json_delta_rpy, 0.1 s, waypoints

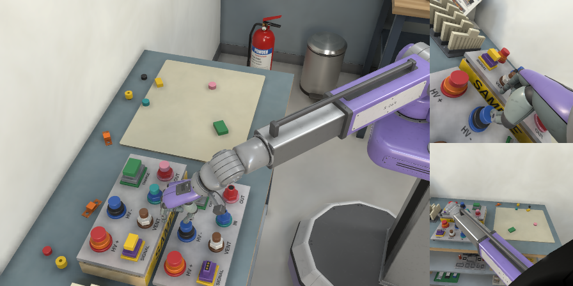R 571 615 92, 9 3 -100, 91 41 10, 21, tips 15 20 122, 15 75 123, 7 35 85, -8 31 78, -18 31 69. Base. Camera 230 1204 1086, 25 -64 -72, -93 -38 1

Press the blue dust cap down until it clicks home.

{"arm": {"position": {"x": -1.6, "y": -1.2, "z": -13.5}, "rotation": {"roll": 0.1, "pitch": -0.3, "yaw": 0.0}, "thumb": {"thumb_x": -0.3, "thumb_y": -0.2, "thumb_z": 0.1}, "index": {"index_x": 0.5, "index_y": 0.6, "index_z": -0.1}, "middle": {"middle_x": 0.0, "middle_y": 0.7, "middle_z": 2.0}, "ring": {"ring_x": 0.0, "ring_y": 0.4, "ring_z": -0.4}, "little": {"little_x": -0.1, "little_y": 1.3, "little_z": 2.3}}, "base": {"forward": -0.1, "left": 0.0, "turn_left": 0.0}}
